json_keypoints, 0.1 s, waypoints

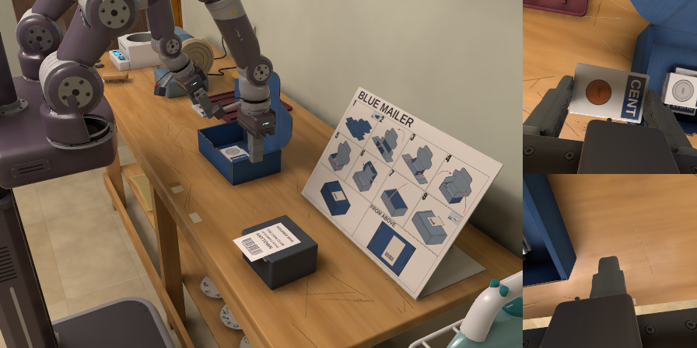R 446 -207 115, 1 -1 -100, 2 -100 1, 0. L 447 121 116, 43 2 -90, 4 -100 -1, 81. Base. Camera -54 -1175 724, 40 76 -52, 88 -47 0
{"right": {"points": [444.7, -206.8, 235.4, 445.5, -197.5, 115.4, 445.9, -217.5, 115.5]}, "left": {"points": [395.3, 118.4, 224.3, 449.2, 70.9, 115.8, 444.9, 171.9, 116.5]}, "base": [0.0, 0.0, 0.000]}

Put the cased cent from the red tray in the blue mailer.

{"right": {"points": [444.5, -206.9, 235.5, 445.4, -197.5, 115.5, 445.8, -217.5, 115.6]}, "left": {"points": [399.1, 83.9, 224.9, 454.7, 43.7, 115.9, 444.7, 136.3, 116.5]}, "base": [-0.1, 0.0, 0.000]}
